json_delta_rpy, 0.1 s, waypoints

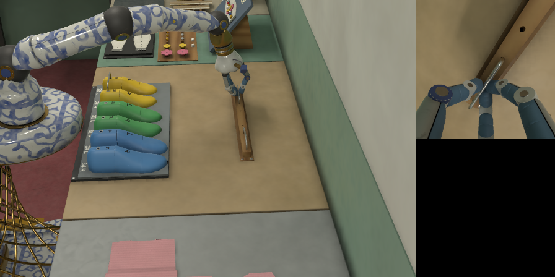R 723 154 47, 25 1 -97, -97 1 -25, 3, tips 0 -13 147, 7 5 146, -6 4 147. Base. Camera 569 -1643 1078, 3 83 -56, 100 -4 -2

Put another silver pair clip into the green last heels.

{"arm": {"position": {"x": 0.0, "y": 0.0, "z": 0.1}, "grip": 0.00, "thumb": {"thumb_x": 0.0, "thumb_y": 4.1, "thumb_z": -1.6}, "index": {"index_x": -3.4, "index_y": -2.1, "index_z": -2.0}, "middle": {"middle_x": 3.5, "middle_y": -3.0, "middle_z": -2.2}}, "base": {"forward": 0.0, "left": 0.1, "turn_left": 0.0}}
